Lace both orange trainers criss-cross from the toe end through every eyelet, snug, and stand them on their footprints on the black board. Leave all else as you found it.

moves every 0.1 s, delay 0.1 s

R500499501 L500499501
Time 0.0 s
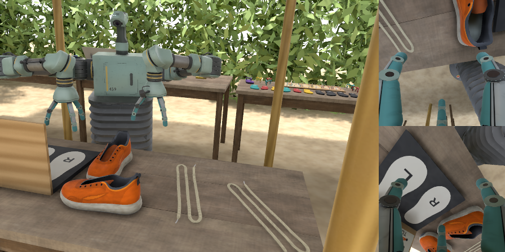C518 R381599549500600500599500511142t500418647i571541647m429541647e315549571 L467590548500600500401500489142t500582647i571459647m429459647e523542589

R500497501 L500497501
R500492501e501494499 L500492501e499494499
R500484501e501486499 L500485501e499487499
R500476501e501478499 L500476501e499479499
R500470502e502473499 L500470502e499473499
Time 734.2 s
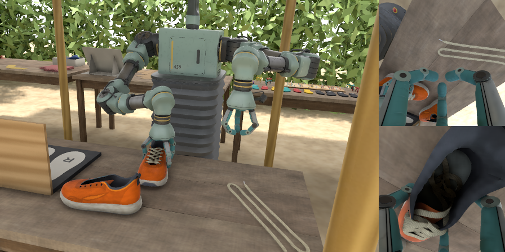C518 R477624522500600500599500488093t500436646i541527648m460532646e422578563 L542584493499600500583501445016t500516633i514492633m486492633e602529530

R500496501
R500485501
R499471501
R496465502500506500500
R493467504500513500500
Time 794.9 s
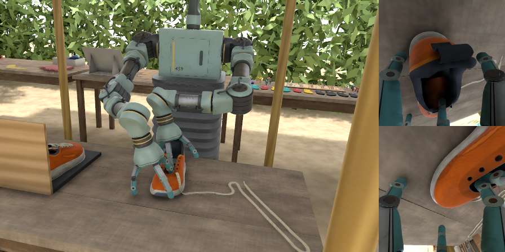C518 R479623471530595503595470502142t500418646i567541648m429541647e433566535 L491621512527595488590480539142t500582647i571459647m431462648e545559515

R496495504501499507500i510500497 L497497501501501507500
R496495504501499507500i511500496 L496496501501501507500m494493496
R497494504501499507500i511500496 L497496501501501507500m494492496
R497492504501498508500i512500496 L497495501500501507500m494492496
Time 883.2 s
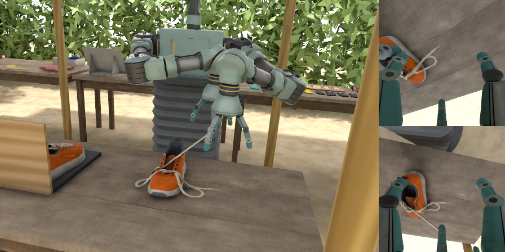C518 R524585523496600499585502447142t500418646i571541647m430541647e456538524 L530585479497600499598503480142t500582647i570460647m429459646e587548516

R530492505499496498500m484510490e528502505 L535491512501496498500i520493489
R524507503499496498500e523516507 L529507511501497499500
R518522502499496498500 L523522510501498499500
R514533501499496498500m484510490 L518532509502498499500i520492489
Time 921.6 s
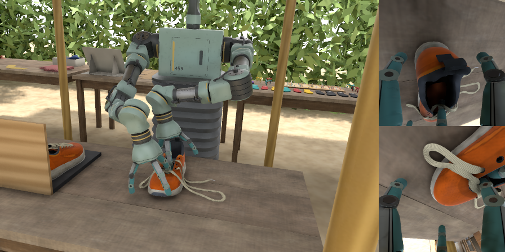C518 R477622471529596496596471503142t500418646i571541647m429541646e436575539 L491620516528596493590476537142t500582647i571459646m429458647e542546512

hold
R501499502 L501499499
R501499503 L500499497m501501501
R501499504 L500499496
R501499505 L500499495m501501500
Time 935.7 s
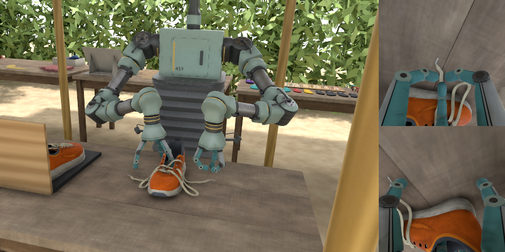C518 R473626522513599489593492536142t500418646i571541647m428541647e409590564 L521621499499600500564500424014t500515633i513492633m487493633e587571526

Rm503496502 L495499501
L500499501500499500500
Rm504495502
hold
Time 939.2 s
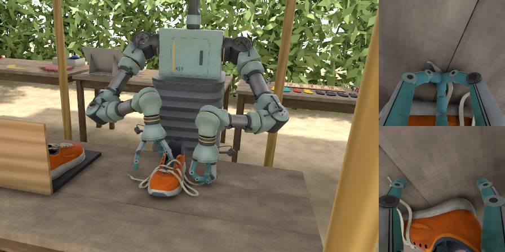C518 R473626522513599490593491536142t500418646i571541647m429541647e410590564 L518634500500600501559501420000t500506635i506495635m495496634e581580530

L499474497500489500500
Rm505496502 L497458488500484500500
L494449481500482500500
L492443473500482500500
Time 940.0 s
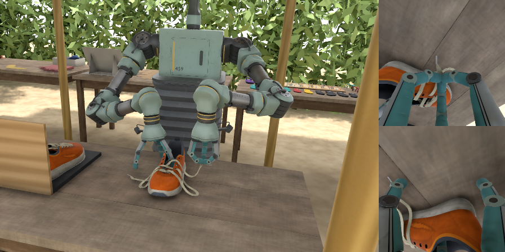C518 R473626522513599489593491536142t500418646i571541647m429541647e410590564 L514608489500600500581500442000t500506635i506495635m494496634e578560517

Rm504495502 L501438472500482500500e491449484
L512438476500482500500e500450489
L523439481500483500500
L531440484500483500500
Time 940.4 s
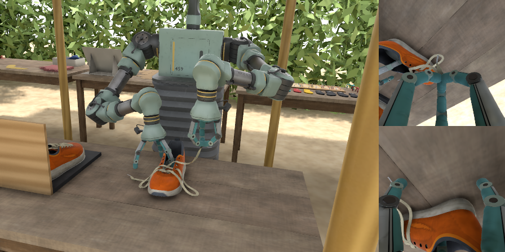C518 R473626522513599490593491536142t500418646i571541647m429541646e409590564 L514588479500600500592500460000t500506635i506495635m494496634e575542511

L534440486500482500500
L535441486500482500500
Rm505495503 L535440486500482500500
L535440486500482500500
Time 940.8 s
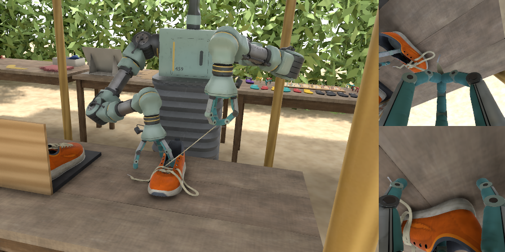C518 R473626522513599490593491536142t500418646i571541647m429541646e409591564 L524568473500600500598500480000t500506635i506495635m494496634e581525511

L535440487500482499500
L535440487500482499500
L533443487500484499500
L523459491500488500500e497475505
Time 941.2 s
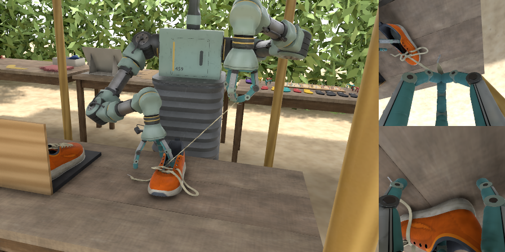C518 R473626522513599489593491536142t500418646i571541647m429541647e409591564 L536548468500600501600500501000t500506635i506495635m494496634e585509514

L512478496
hold
hold
hold
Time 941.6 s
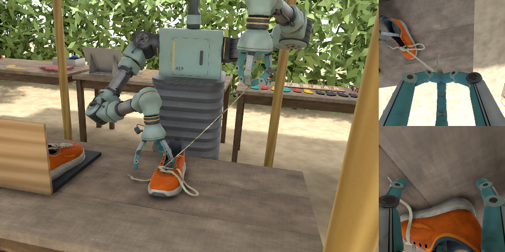C518 R473626522513599489593491536142t500418646i571541647m429541647e410590564 L542538465500600501599500512000t500506635i506495635m494496634e585502516

hold
hold
Rm504496502 L499499502
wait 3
Lt500492495i490507492m508505494
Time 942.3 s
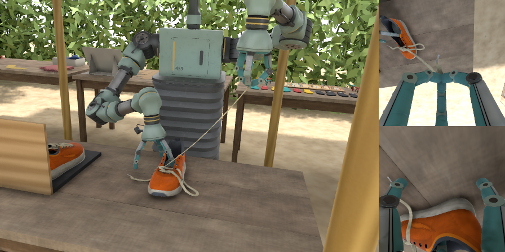C518 R473626522513599489593491536142t500418646i571541647m429541647e410590565 L542538465500600501599500511000t500506635i506495635m494496634e585502516

L500497501t500490493i488508490m510507492
L501496500m511507491
L502495500i487508489
Rm505496501 L503495500
L503495500
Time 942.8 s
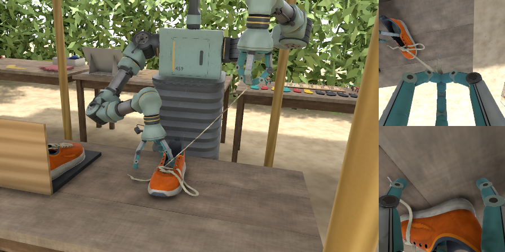C518 R473626522513599489593491536142t500418646i571541647m429541647e410590565 L543537465500600501599500512000t500506635i506495635m494496634e585501516

L504494500
L503494500
L503494500
Rm504496503 L503494500
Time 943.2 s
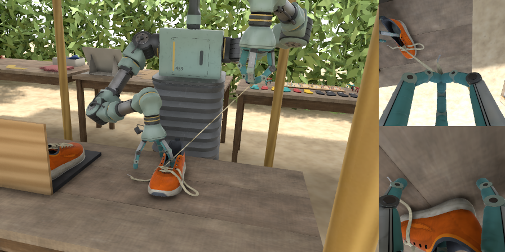C518 R473626522513599490593491536142t500418646i571541647m429541646e410590564 L544536464500600501599500511000t500506635i506495635m494496634e585500516

L503494500
L503494500e497493502
L503494500
Rm506495503 L503494500499500500500
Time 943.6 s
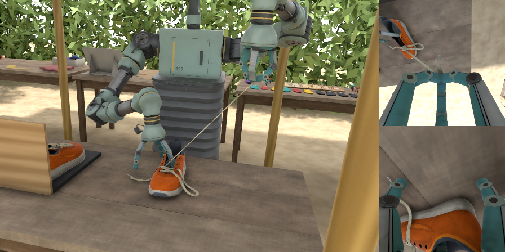C518 R473626522513599490593491536142t500418646i571541647m428542646e410590564 L545535464500600501599500511000t500506635i506495635m494496634e585499516

R500499501500500500500 L500499502500500500500
Rm507494504
Rm508494504
hold
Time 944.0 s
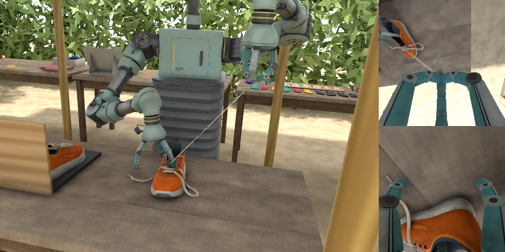C518 R473626522514598489593491536142t500418646i571541647m428541646e410591564 L545535464500600501599500511000t500506635i506495635m494496634e585498517

hold
Rm508495503
hold
R499494501 L499513503499493499500
R499487502 L499534506499484498500
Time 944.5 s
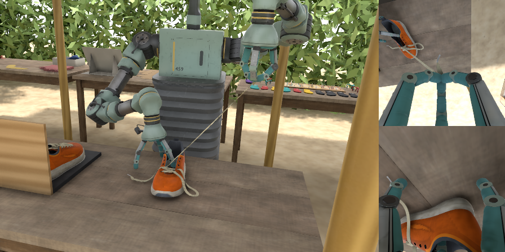C518 R473626522514598489593491536142t500418646i571541647m428541647e410591564 L545535464500600501599500512000t500506635i506495635m494496634e585498517

R498481502m508496503 L500554508498476496500
R499478501m505498502 L500562509498472496500
R500471501m503499501 L500564509498470496500e511535497
R500461501m501500500 L500563509498470496500e508535497
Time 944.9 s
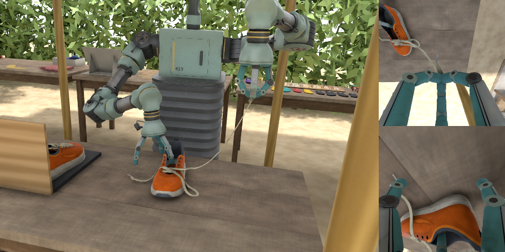C518 R473621522513599489593491536142t500418646i571541647m433538649e408587561 L545549465504600499594497533000t500506635i506495635m494496634e590505517

R500454501m500501500 L497562510497470496500
R500451501m497502499e493458471 L493560511497471496500
R504460511501504501500m495503498e497461473 L486556513496471496500
R510474524503510503500e503466475 L478552516496471496500
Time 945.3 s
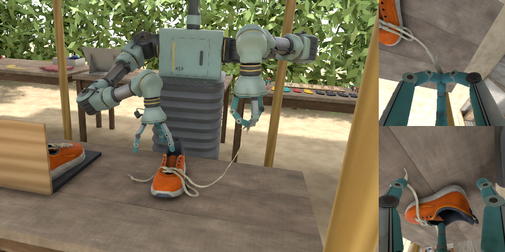C518 R473607522513599489593492536142t500418646i571541647m433538649e404574552 L545571468509600499576494564000t500506635i506495635m494496634e593516516

R514487535505515505500e510470475 L469548519495471497500
R516493539505517505500 L462545521495471497500
R512496532504514504500 L457541522495471497500
L453537523495471497500
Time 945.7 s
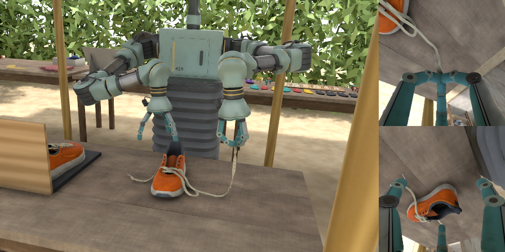C518 R477601531507599492597495523142t500418646i571541647m430540647e406563543 L536588474514599497550495586000t500506635i506495635m494496634e587522513

L450532523494470497500
L447529523494470497500
L445524523493471497500
L444520523493471497500
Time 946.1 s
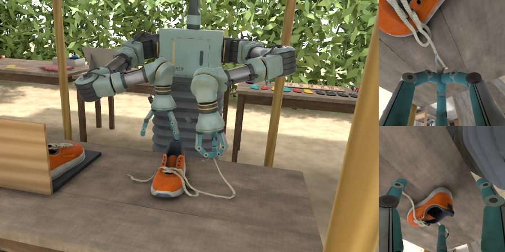C518 R479600535505600493599496515142t500418646i571541647m430540647e408560540 L520601481519598497518500598000t500506635i506495635m494496634e572525509

L456514518494478498500
L474507511497487499500
L491501504499495500500
L500499502
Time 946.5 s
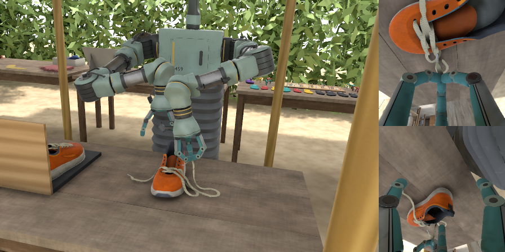C518 R478600535505600494599496515142t500418646i571541647m430540647e408560540 L504607488523597496491507599000t500506635i506495635m494496634e555525508

hold
hold
hold
hold
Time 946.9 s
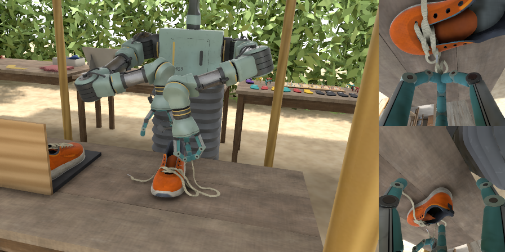C518 R478600535505600494599496515142t500418646i571541647m430540647e408560541 L504607488523597496490506599000t500506635i506495635m494496634e555526508

R499499501 L501498501
hold
hold
hold
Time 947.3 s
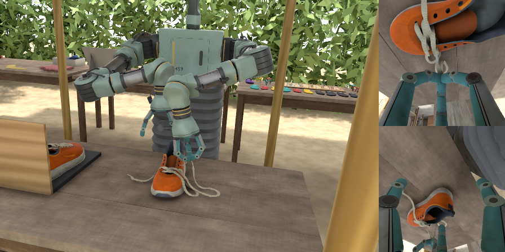C518 R478601535505600494599496515142t500418646i571541647m430540647e408560541 L504607488523597496490506599000t500506635i506495635m494496634e555525508

hold
L500497501502499494500
L498495503504498488500
L496494504506498483500
L494495505506498482500
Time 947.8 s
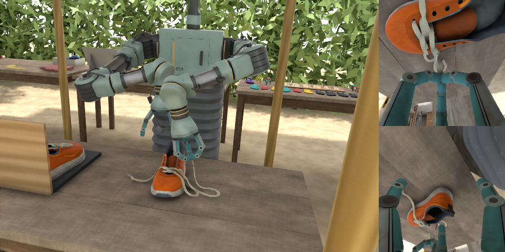C518 R478601535505600494599496515142t500418646i571541647m430540647e408560541 L505606488530595499489505599000t500506635i506495635m494496634e552525508

L494497505506498482500
L494498506506497482500
L493500506506497482500
L492501507506498483500e451522515
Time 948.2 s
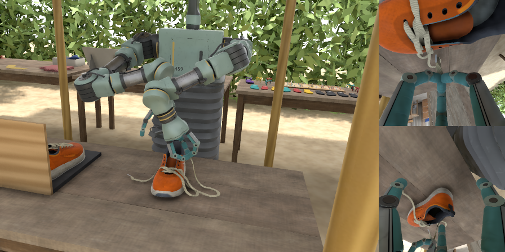C518 R478601535505600494599496515142t500418646i571541647m430540647e408560541 L503605490550586507487500599000t500506635i506495635m494496634e535524510

L494501505504499488500e465521512
Le483514507
hold
hold
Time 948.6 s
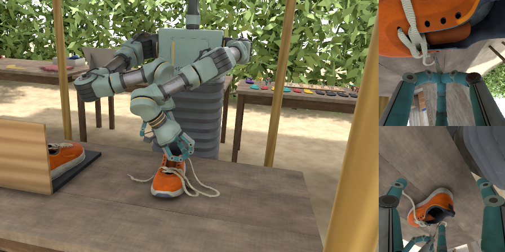C518 R478601535505600493599496515142t500418646i571541647m430540647e408560541 L501605491561579511485498599000t500506635i506495635m494496634e523529514

hold
hold
hold
L501498501500503496500e493508504
L501498501500506493500e488515505
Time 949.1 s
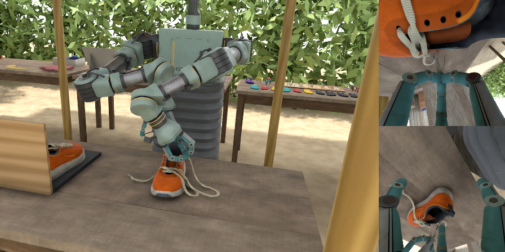C518 R478601535505600494599496515142t500418646i571541647m430540647e408560541 L501605491561579511485498599000t500506635i506495635m494496634e523529514

L501499502500508490500
L500501502499508489500
hold
hold
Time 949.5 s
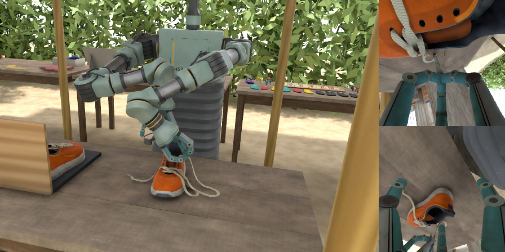C518 R478601535505600494599496515142t500418646i571541647m430540647e408560541 L501605491569573506492499600000t500506635i506495635m494496634e519533516

hold
hold
hold
hold
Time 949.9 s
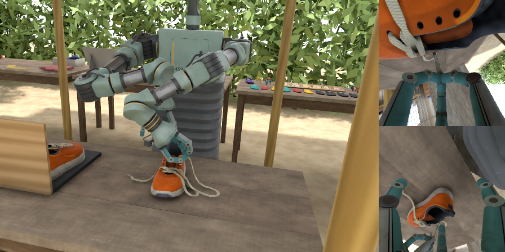C518 R478601535505600494599496515142t500418646i571541647m430540647e408560541 L501606491571570504495500600000t500506635i506495635m494496634e517534517

L502499502
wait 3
L502500502
L502501502
L500502502
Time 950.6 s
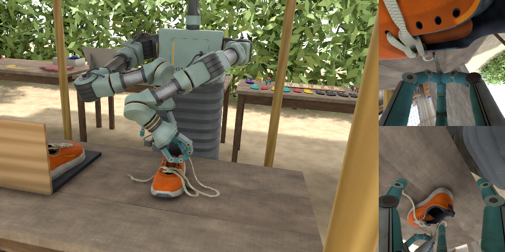C518 R478601535505600494599496515142t500418646i571541647m430540647e408560541 L502606491571570504495500600000t500506635i506495635m494496634e517534517

L499502503
L498501503
L498501504
L498500503
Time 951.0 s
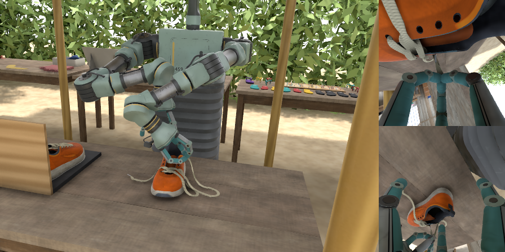C518 R478601535505600494599496515142t500418646i571541647m430540647e408560541 L501607492571570504495500600000t500506635i506495635m494496634e516535518

L498500503
L499500502
hold
hold
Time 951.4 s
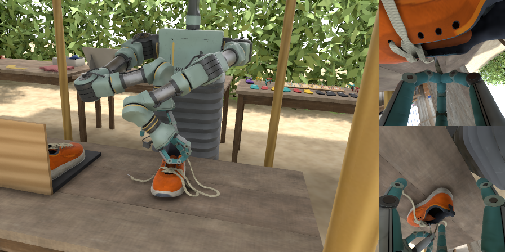C518 R478601535505600494599496515142t500418646i571541647m430540647e408560541 L500607492571570504495500600000t500506635i506495635m494496634e515535518

hold
R498512485500499500500 L501498502
R494524471500498500500
R493533469e499540524 L500499502
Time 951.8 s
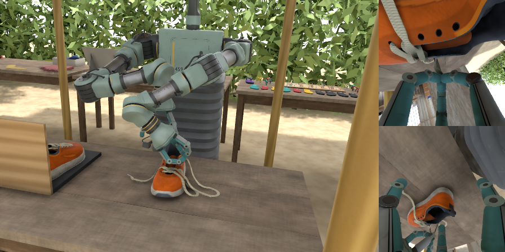C518 R478602533506600494599496516142t500418646i571541647m430540647e408561541 L500608492571570504495500600000t500506635i506495635m494496634e515535518

R495532478e503537522
R499526490e505531518 L499500502
R501521497
R501517500
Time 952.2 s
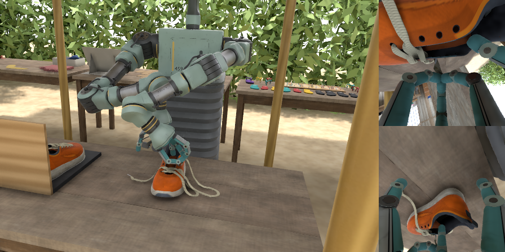C518 R476613525506600494598495517142t500418646i571541647m430541647e408573548 L499608492571570504495500600000t500506635i506495635m494496634e515536519

R501516500m498501499 L501499502
R501516499 L500499502
R501516499m497500499 L500500502
R501513500 L499500502501500502500
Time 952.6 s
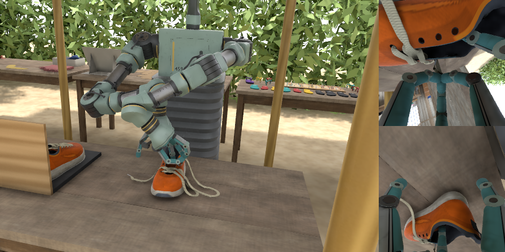C518 R476619525506600494598496517142t500418646i571541647m430541647e409578552 L499608493571570504495500600000t500506635i506495635m494496634e515536519

R501508501 L500501503501500504500
R501504501 L501502503502500508500
L502502502502501513500
R501501500 L504503501504501517500
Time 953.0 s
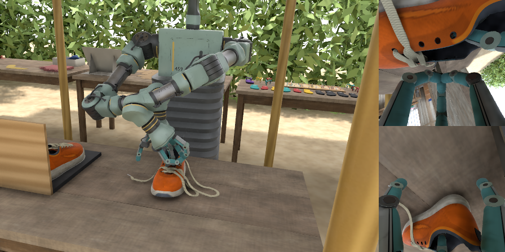C518 R475622525506600494598495517142t500418646i571541647m429541646e410581554 L499609493567574505495498600000t500506635i506495635m494496634e516536518

R501500500 L505503501504501519500
L504503501503500515500
hold
hold
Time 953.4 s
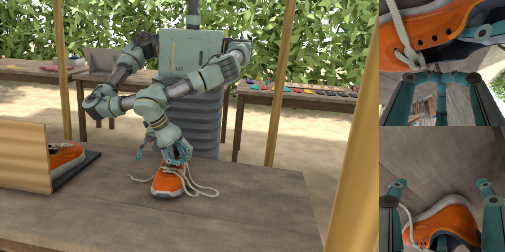C518 R476622525506600494598495517142t500418646i571541647m429541647e410582554 L499611493552585508496493600000t500506635i506495635m494496634e529534513

hold
hold
L504498499493497496500
Rm499499500 L507498497489495494500
